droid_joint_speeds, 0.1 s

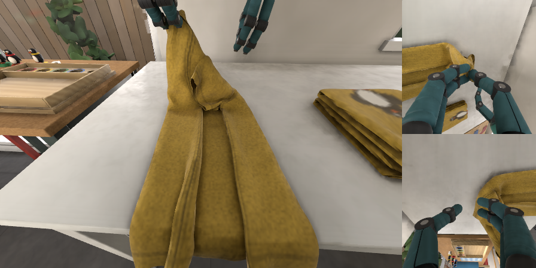R joints 104 49 -74 83 -81 76 53, 570 -68 125, 3 24 -97, -100 -3 -3, 27, tips 0 -21 143, 12 23 145, -12 23 145. L joints 100 56 -63 125 -110 88 87, 476 69 176, 42 -11 -90, 90 -4 43, 0, tips 0 7 146, 12 -6 146, -12 -6 146. Torso joints 425. Base. Head 3 42. Camera 185 5 184, 74 4 -67, 5 -100 0

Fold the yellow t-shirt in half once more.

[-0.05, -0.16, -0.01, -0.05, 0.11, -0.01, 0.44, 0.71, 0.000, -0.016, 0.005, 0.000, 0.000, 0.000, 0.000, 0.000, 0.000, 0.00, 0.00, 0.00, 0.00, 0.00, 0.00, 0.00, 1.00, 0.000, 0.000, 0.000, 0.000, 0.000, 0.000, 0.000, 0.000, 0.000, 0.000, 0.000, 0.000, 0.00, 0.00, 0.00]
